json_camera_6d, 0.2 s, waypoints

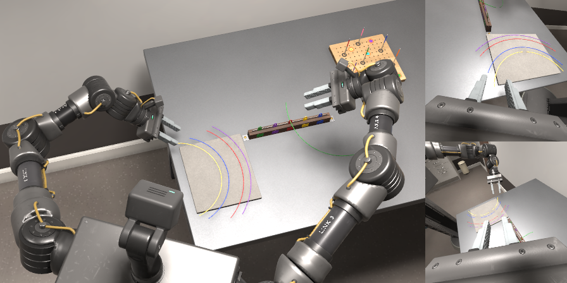R 263 -111 1673, -83 25 50, 4 -87 49, 26. L -116 -20 1883, 73 42 54, -13 86 -50, 40. Base. Camera 2483, 2 -50 -87
{"right": {"position": [0.263, -0.111, 1.673], "rotation": [-0.559, -0.423, -0.713, 0.036, -0.872, 0.488], "gripper": 0.026}, "left": {"position": [-0.116, -0.020, 1.883], "rotation": [0.676, -0.290, -0.677, -0.129, 0.858, -0.497], "gripper": 0.040}, "base": [0.000, 0.000, 0.000]}

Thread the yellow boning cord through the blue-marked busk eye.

{"right": {"position": [0.260, -0.117, 1.652], "rotation": [-0.571, -0.374, -0.731, -0.069, -0.866, 0.496], "gripper": 0.026}, "left": {"position": [-0.116, -0.020, 1.883], "rotation": [0.677, -0.290, -0.677, -0.128, 0.859, -0.496], "gripper": 0.040}, "base": [0.000, 0.000, 0.000]}
